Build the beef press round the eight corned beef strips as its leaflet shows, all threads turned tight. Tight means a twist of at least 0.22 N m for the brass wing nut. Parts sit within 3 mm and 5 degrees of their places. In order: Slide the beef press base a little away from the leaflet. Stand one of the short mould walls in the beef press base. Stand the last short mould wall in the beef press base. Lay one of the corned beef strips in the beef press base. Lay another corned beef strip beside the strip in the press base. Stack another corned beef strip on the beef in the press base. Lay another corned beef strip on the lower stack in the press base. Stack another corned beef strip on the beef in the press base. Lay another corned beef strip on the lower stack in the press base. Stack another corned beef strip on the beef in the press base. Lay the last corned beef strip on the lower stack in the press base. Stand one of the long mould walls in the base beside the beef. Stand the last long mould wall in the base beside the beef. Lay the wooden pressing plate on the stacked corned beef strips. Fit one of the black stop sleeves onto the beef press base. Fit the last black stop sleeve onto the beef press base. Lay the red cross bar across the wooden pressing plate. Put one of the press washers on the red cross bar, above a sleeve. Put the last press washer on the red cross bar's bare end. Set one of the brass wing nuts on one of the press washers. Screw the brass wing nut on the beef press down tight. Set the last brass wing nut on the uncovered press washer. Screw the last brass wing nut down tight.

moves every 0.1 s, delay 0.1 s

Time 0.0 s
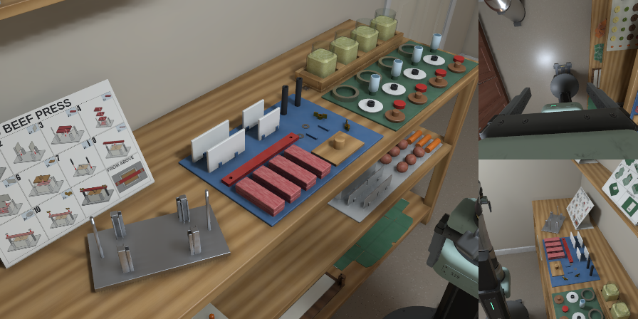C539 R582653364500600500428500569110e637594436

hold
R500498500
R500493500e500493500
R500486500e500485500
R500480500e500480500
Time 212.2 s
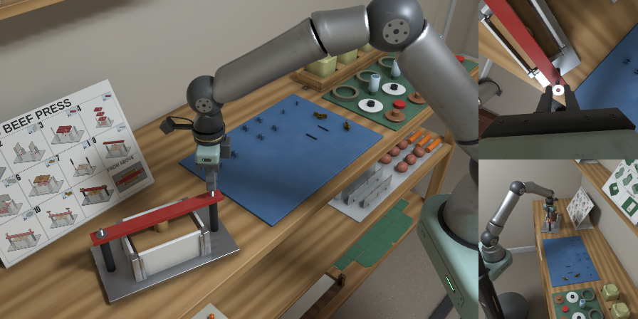C539 R479685454501600500503500600022e560586449

hold
hold
hold
R501504501
R501508501
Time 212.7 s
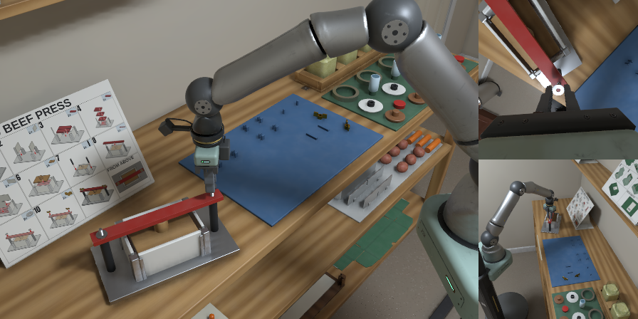C539 R478685453500600500503500600022e560587449

R500511501
R500512500
R501513500
R501511500
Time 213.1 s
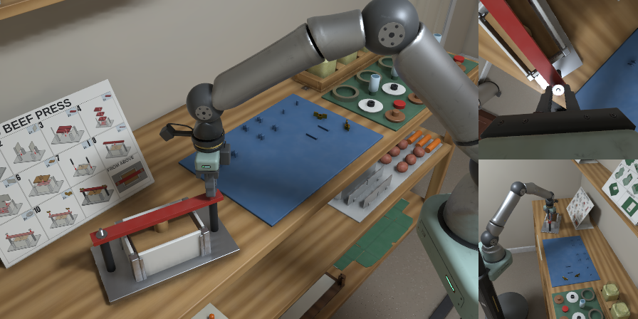C539 R479689454500600500503500600022e558588449

R500506500
hold
hold
R500500500500500500510
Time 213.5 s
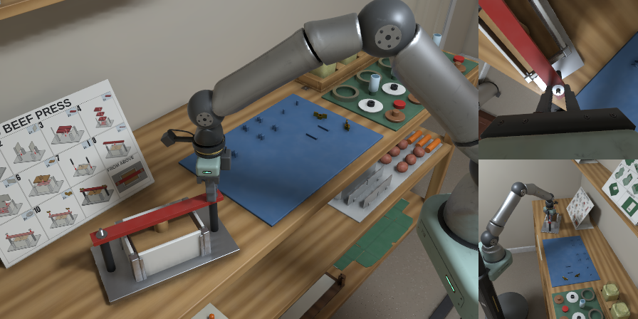C539 R479692454500600500503500600022e558589449

hold
hold
hold
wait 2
R500488501500501501500
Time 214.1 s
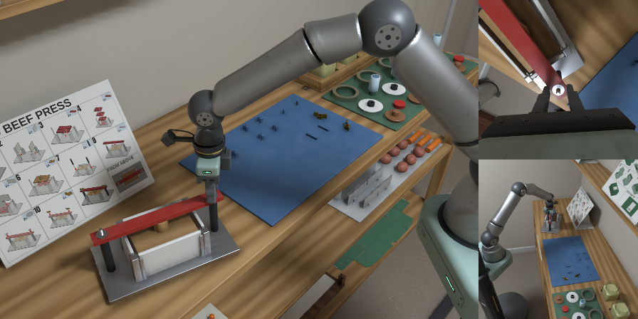C539 R479692454500600500503500600032e558589449

R502476505500502502500
R511471518500503504500
R520474531500503505500
R527484540501503506500
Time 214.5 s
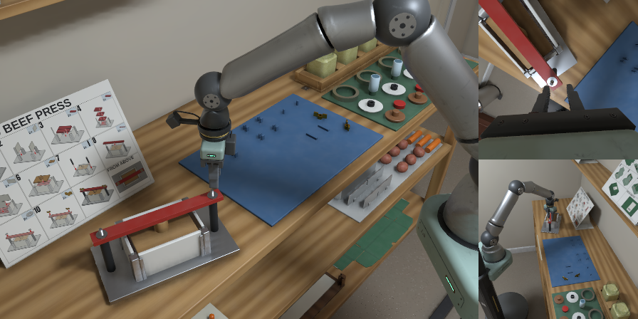C539 R482682459496600500507500600032e563584450

R529497543501504506500
R529506544501504505500
R528510545501504505500
R529511544501503506500
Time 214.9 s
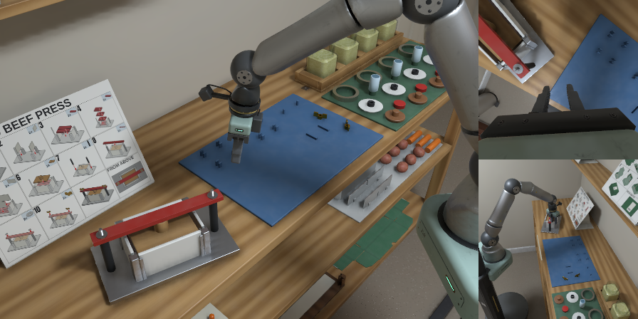C539 R494682478487599502512500599032e575577455

R529512544501503506500
R529512544501504505500
R528513544501504505500
R529512544501504506500
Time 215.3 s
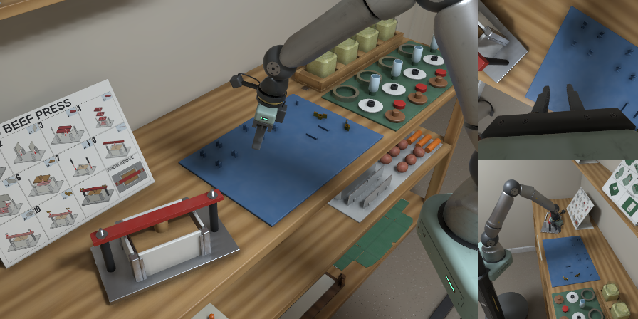C539 R507687498479598504517500598032e582574462

R529512544501504506500
R529512544501503506500
R528512544502503505500
R529512544502504505500
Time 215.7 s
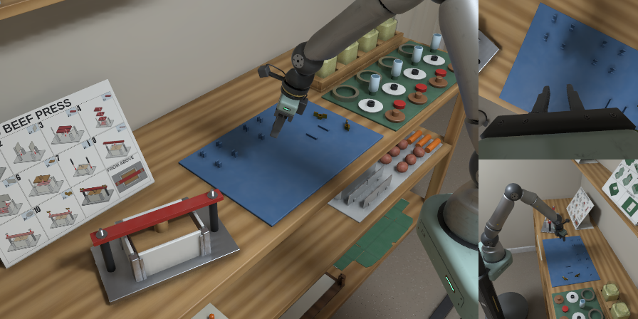C539 R519692518470595507523500597032e590575473

R529512544502504506500
R529512545501504506500
R529511544501504505500
R528511544502504505500
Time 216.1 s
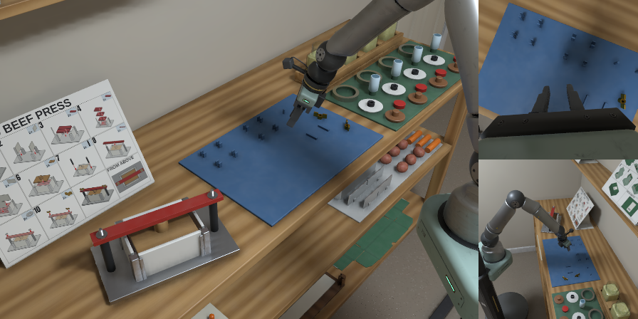C539 R532698537463592511529500596032e598579486

R529512544502504506500
R529512545502503506500
R529512544503503506500
R529511544503504506500
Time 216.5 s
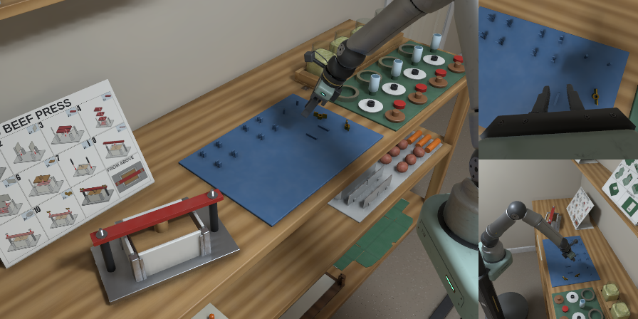C539 R544703557456588516533500594032e611586499

R528511543502504505500
R524510536502503504500
R517507525502502503500
R509503513
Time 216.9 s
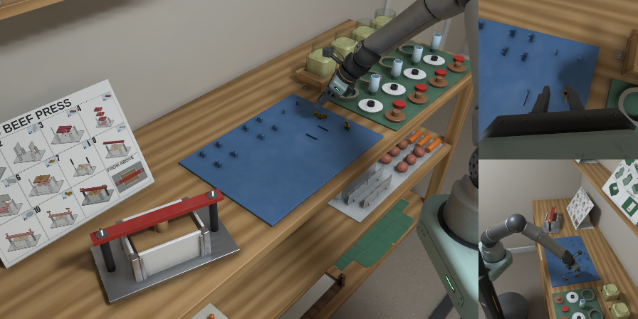C539 R555707574451585521538500592032e624595510

R502501504500501501500
hold
hold
R500507500
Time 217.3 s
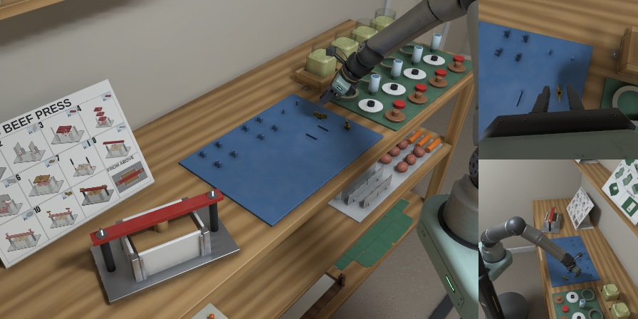C539 R556708576450584521539500592032e626597511

R500515500500499500500
R500522500
R501525500
R500521500
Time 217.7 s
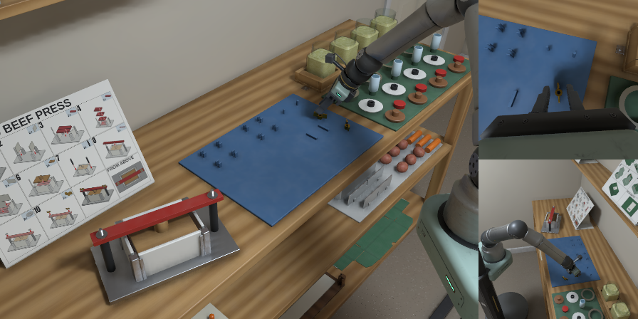C539 R556715576450584521538500592032e627601514

R500513500
R500506499
hold
hold
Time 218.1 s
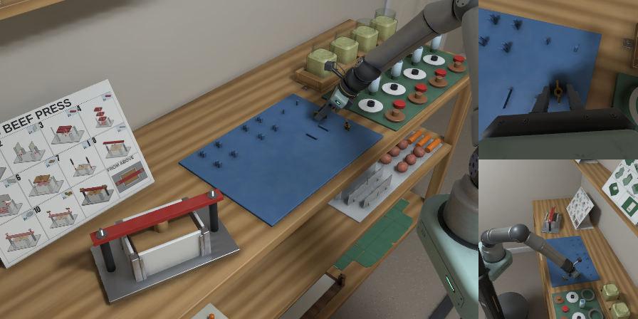C539 R556720576450584521538500592032e628605517

R500500500500500500467
hold
hold
hold
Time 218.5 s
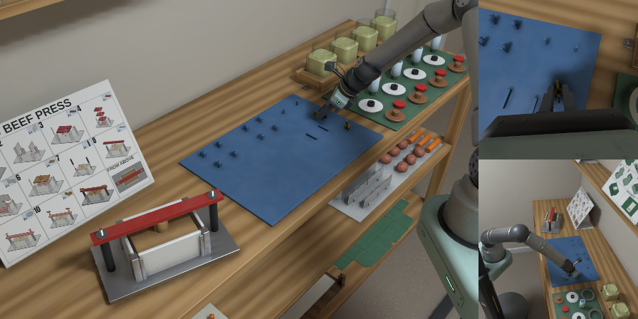C539 R556720576450584521538500592015e628606517

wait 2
R500492500
R499482499
R496470495500499500500
R490463489500498500500
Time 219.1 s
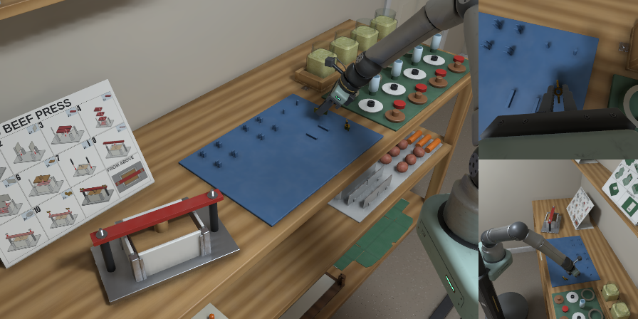C539 R556715576450584521538500592015e627603516

R479468478500496500500
R469479466499495500500
R463487461500495500500
R463491460500494500500
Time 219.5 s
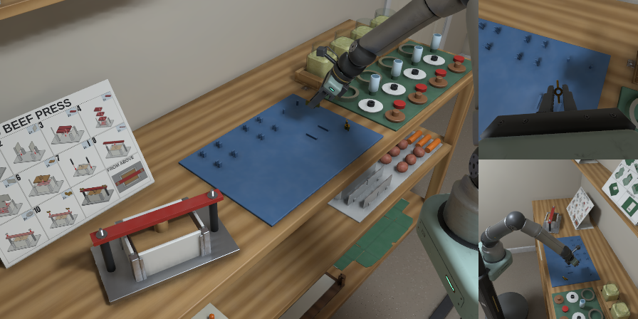C539 R546703565448584518533500594015e623592507

R463494459500494500500
R463494459500494500500
R462494459500494500500
R463495459500495500500
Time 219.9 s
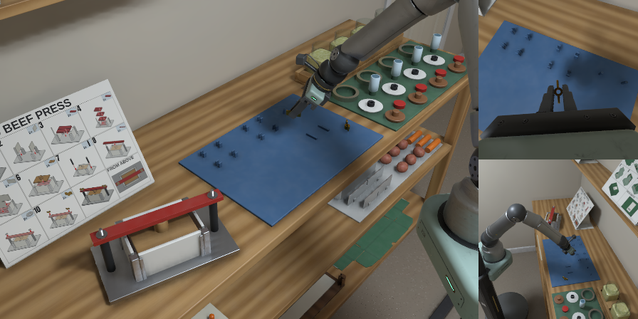C539 R530700546447584513524500597015e614587502

R463495459499495500500
R463494459500494500500
R463494460500494500500
R463494460500495500500
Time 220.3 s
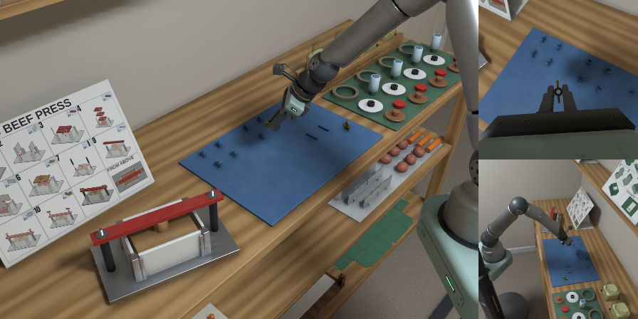C539 R513697528446584509516500599015e603584495

R463494459500495500500
R463494459500495500500
R463494460500495500500
R463494460500494500500
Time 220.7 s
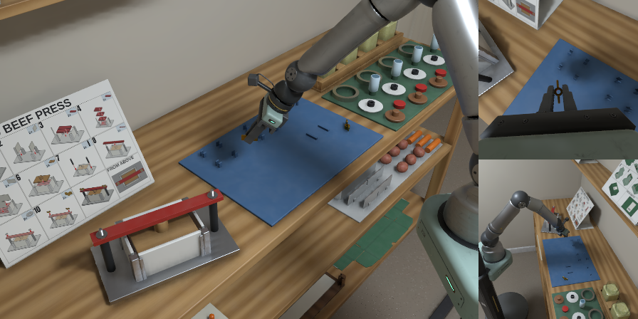C539 R497695510446584504508500600015e591582486

R463495459500494500500
R463495459500495500500
R463494459500495500500
R463494459500495500500
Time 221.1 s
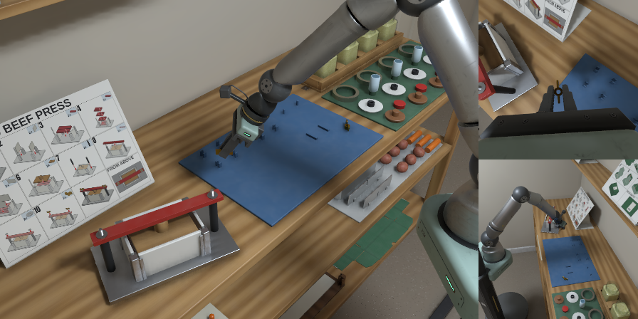C539 R481693491446584500500500600015e579582476

R463494459500494501500
R463494459500494501500
R464495460500495500500
R463495459500495500500
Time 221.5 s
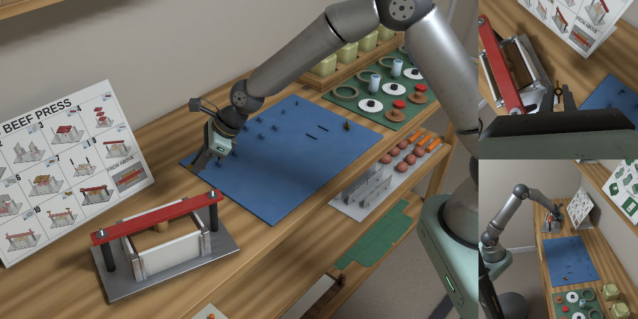C539 R465690473446584495491500600015e568585466

R463494459500495500500
R464494460500495500500
R464494459500494501500
R463494459500494501500
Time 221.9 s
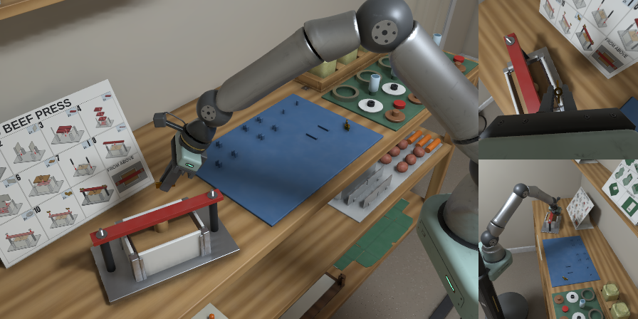C539 R449688455447584491483500599015e558590455

R463494460500495500500
R463494460500495500500
R463494459500495501500
R465495460500495501500
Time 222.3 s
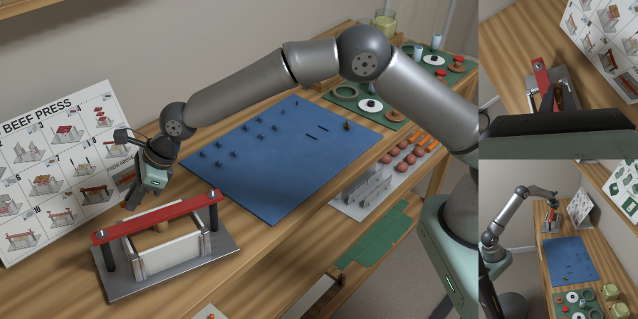C539 R433685436448584486475500597015e548599445

R471496467500495501500
R478497477500497501500
R488498488
R497499496500499500500
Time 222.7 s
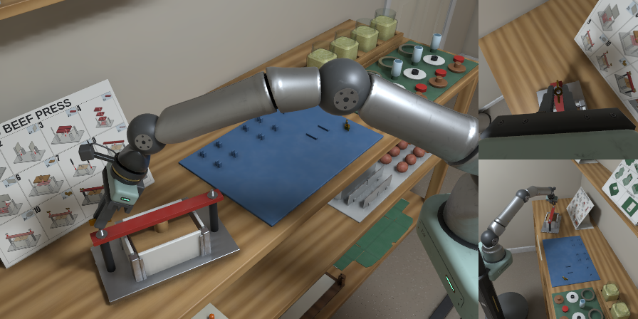C539 R421683423448584483469500595015e540611438

hold
hold
hold
hold
R500505500
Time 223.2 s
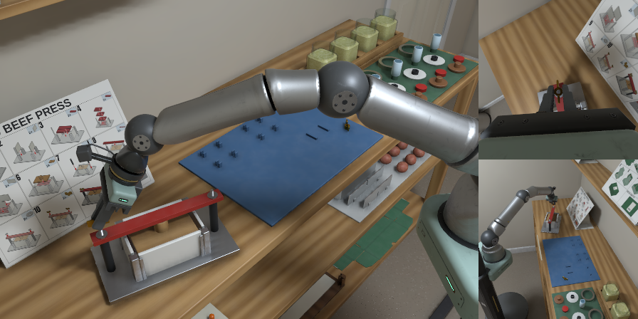C539 R421683423448584483469500595015e539612437

R500511500
R499513500
R500511500
R500507500
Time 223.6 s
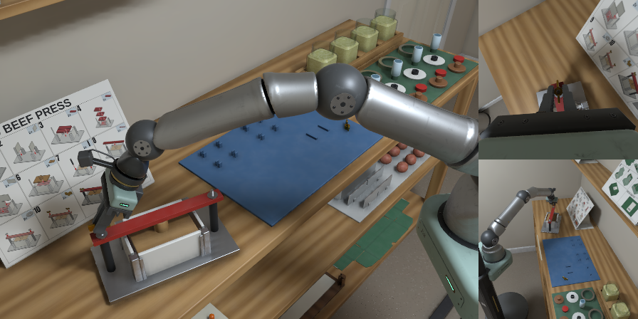C539 R421687423448584483469500595015e539614437

hold
hold
R500501500500500500530
hold
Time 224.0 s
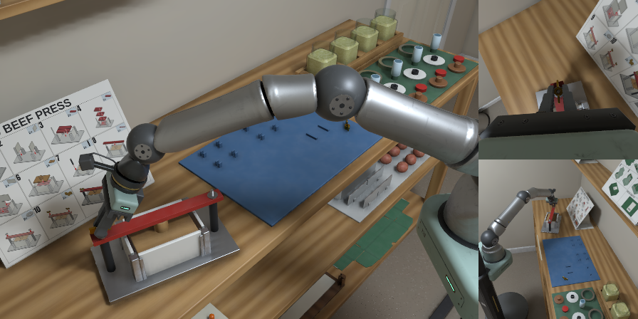C539 R421689423448584483469500595015e539614437

R499500500
hold
hold
hold
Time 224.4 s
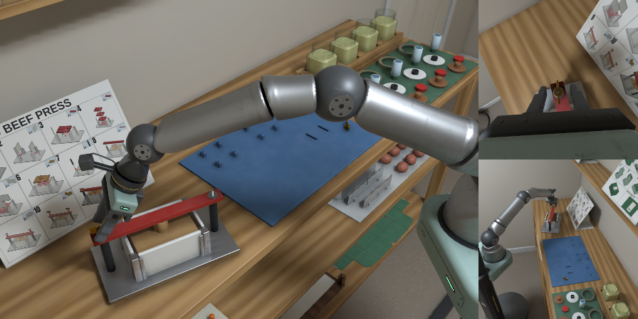C539 R421689423448584483469500595045e538615437

R499502504
R496503506
R489502503
R483501499
R481501504
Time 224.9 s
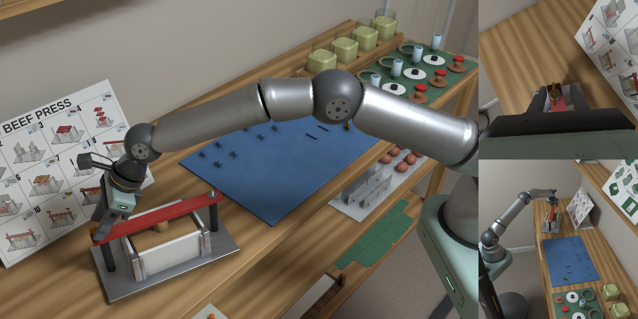C539 R419689425448584483469500595045e537618438

R484500513
R492500520
R500500523
R510500520
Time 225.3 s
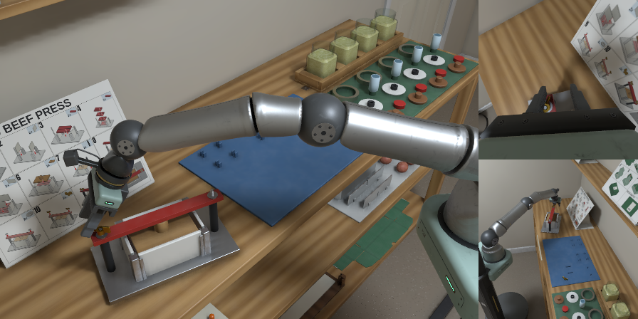C539 R413689428449584483468500595046e533630439

R517500513
R521500507
R522501504
R520500496
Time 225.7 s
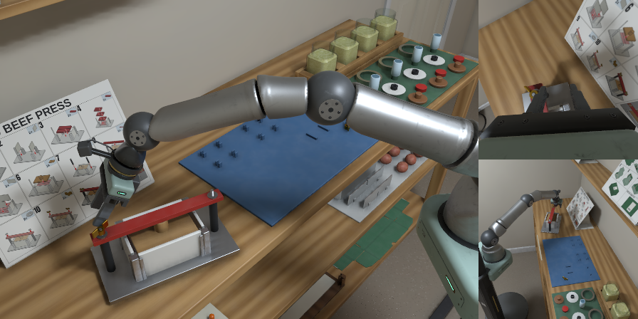C539 R418690435448584483469500595045e537619444

R517500487
R510500479
R501500478
R490499481
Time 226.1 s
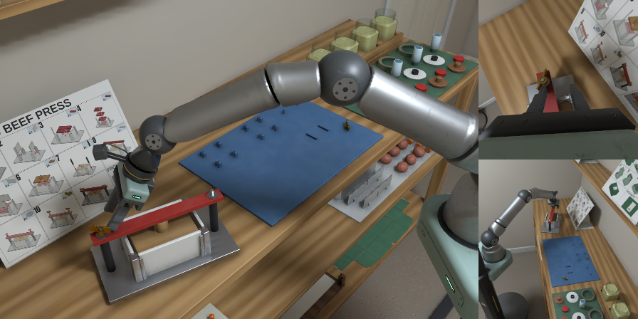C539 R425690431448584484469500595045e541610442

R483500487
R479500492
R478500496
R480500503
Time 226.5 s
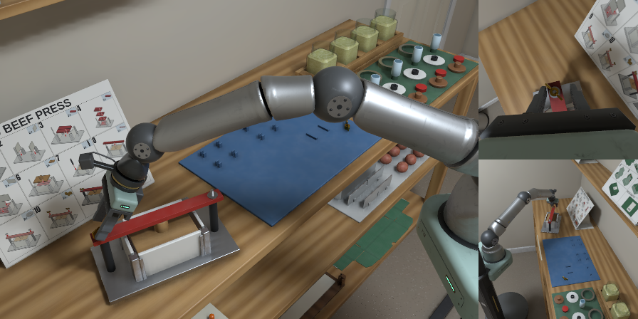C539 R419689425448584483469500595045e537617438

R483500512
R490500520
R499501523
R510501520
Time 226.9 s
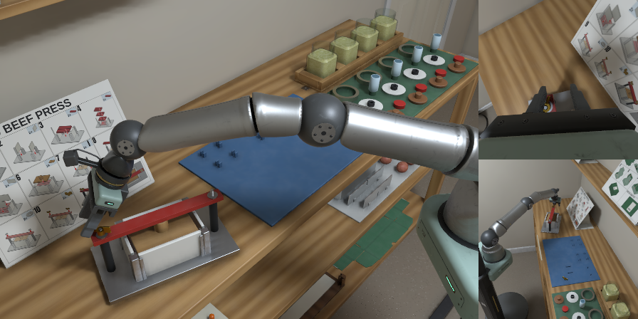C539 R412689428449584483468500595046e533630439

R517501513
R520500508
R522500505
R521500497
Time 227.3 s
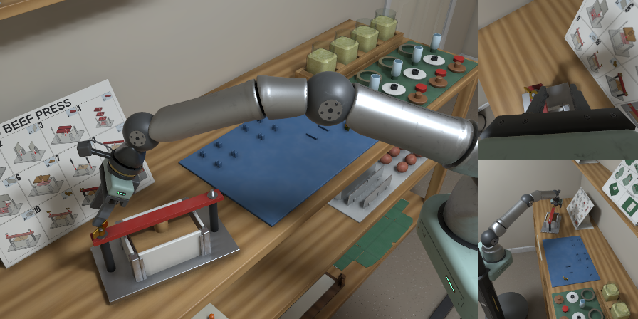C539 R418690435448584483469500595045e537619444

R518500487
R510500479
R502500477
R492500481
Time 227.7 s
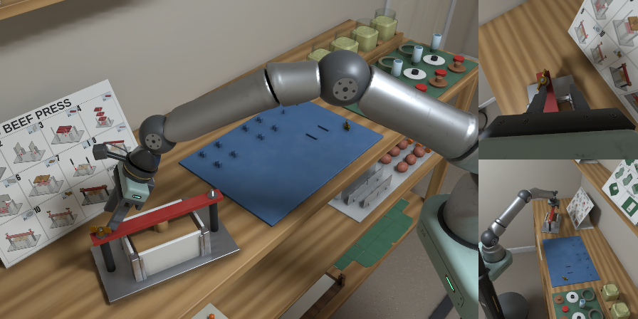C539 R425690431448584483469500595045e541610442

R483500486
R479500491499500500500
R478500495
R479500503
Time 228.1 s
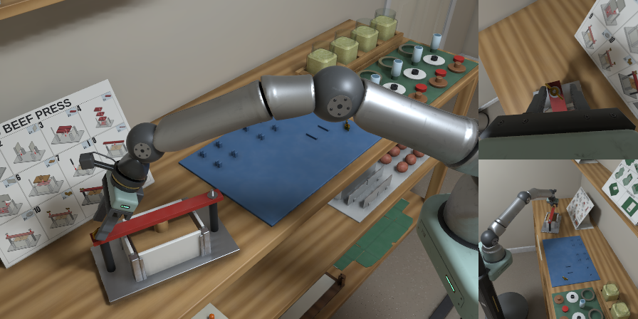C539 R420690425448584483469500595045e537617438

R482501511
R490500519
R498500523
R508500521
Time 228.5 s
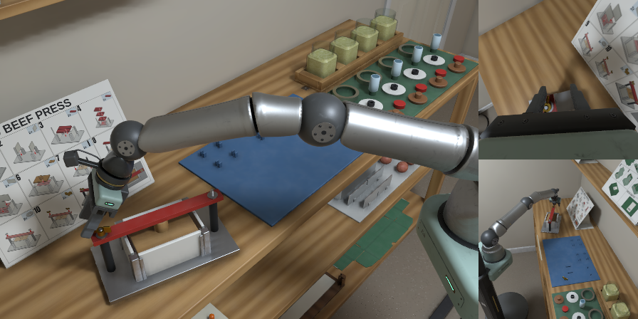C539 R413690428449584482469501595046e533629439

R517501514
R521500508
R521500505
R521501498
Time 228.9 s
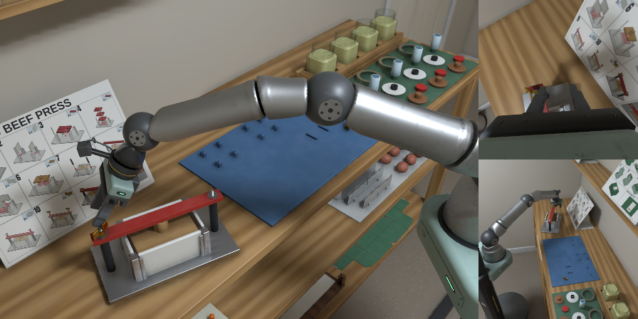C539 R418689435448584483469500595045e537619444

R519500489
R511500481
R502500478
R492500480
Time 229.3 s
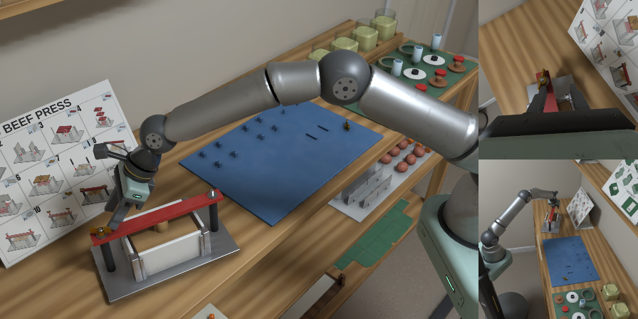C539 R425690431448584483469500595045e541610443

R484499485
R480500491
R478500495
R479500502
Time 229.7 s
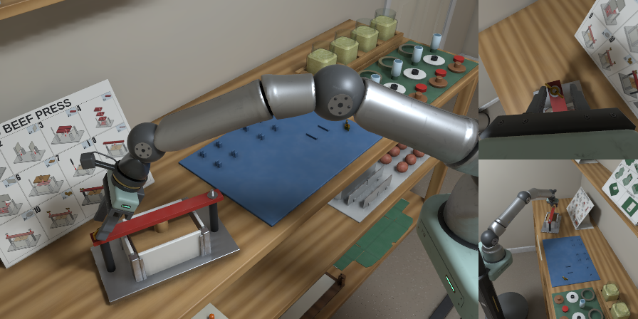C539 R420690425448584483469500595045e538616438

R481500510
R488500519
R497501523
R508500520
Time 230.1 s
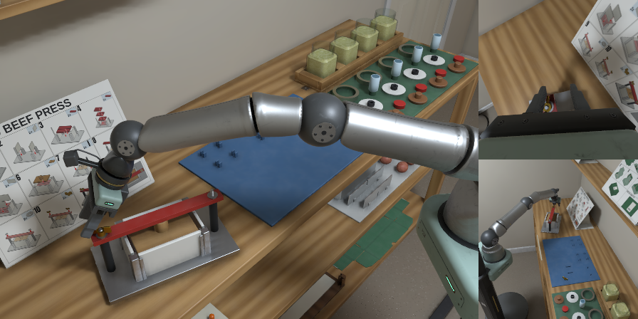C539 R413690428449584482469501595046e533630439

R516501514
R520500509
R521501506
R521501499
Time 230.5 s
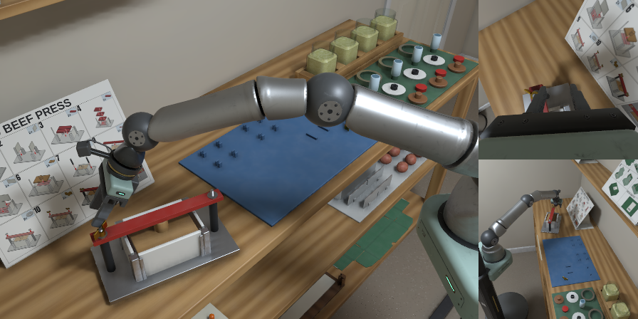C539 R417689434448584483469501595045e536620444

R520499490
R513499481
R503500477
R492500480
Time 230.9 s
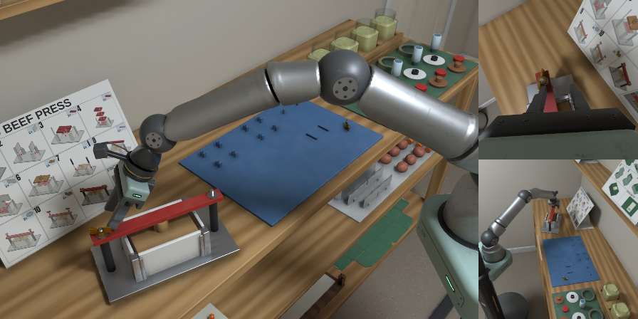C539 R425690432448584483469500595045e541610443

R484500486
R480500491
R480500494
R479501501
